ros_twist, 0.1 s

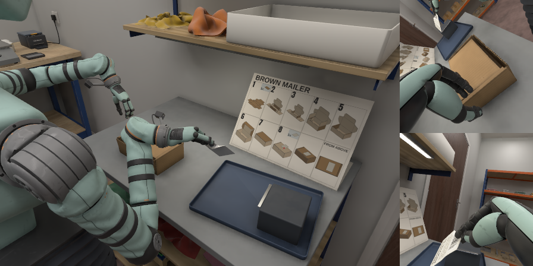R 451 -269 996, 70 -46 -55, -7 -80 59, 0, tips 8 39 102, 16 33 102, 4 45 105. L 489 178 927, 0 0 -100, -6 100 0, 26, tips 13 -20 105, 18 -59 106, 4 -59 105. Base. Camera -60 -647 1415, 66 53 -52, 62 -78 -1

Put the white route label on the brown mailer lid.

right_twist: {linear: {x: -0.009, y: 0.103, z: -0.043}, angular: {x: 0.34, y: -0.45, z: 0.30}}
right_gripper: {position: 0.000}
right_thumb: {thumb_x: 0.000, thumb_y: 0.000, thumb_z: 0.000}
right_index: {index_x: 0.000, index_y: 0.000, index_z: 0.000}
right_middle: {middle_x: 0.000, middle_y: 0.000, middle_z: 0.000}
left_twist: {linear: {x: 0.000, y: 0.000, z: 0.000}, angular: {x: 0.00, y: 0.00, z: 0.00}}
left_gripper: {position: 0.027}
left_thumb: {thumb_x: 0.000, thumb_y: 0.000, thumb_z: 0.000}
left_index: {index_x: 0.000, index_y: 0.000, index_z: 0.000}
left_middle: {middle_x: 0.000, middle_y: 0.000, middle_z: 0.000}
cmd_vel: {linear: {x: 0.000, y: 0.000}, angular: {z: 0.00}}
